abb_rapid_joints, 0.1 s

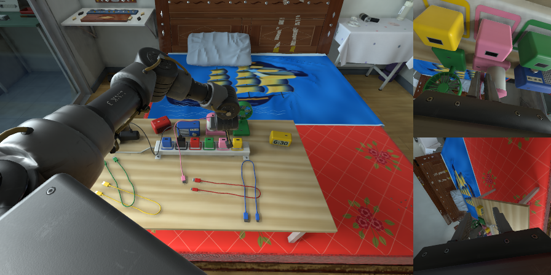R joints 57 70 -61 116 -40 -15 3, 573 -328 1007, 65 44 -62, -57 -27 -78, 47. L joints 84 23 -120 74 -53 -36 -8, 693 305 835, 55 31 -78, -49 87 0, 11. Torso joints 764. Base. Head 31 48. Camera 118 40 1458, 57 35 -74, 52 -86 0
T_ROB_R: MoveAbsJ [57.4,69.7,-61.1,116.3,-40.2,-14.6,3.3], vmax, fine, tool0;
T_ROB_R: g_MoveTo 47.3;
T_ROB_L: MoveAbsJ [84.2,22.6,-120.0,74.4,-52.6,-35.7,-7.9], vmax, fine, tool0;
T_ROB_L: g_MoveTo 11.0;
Set_torso [763.9];
Set_base [0.0,0.0,0.0];
Set_head [31.0,47.9];

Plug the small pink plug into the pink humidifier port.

T_ROB_L: g_MoveTo 0.4;
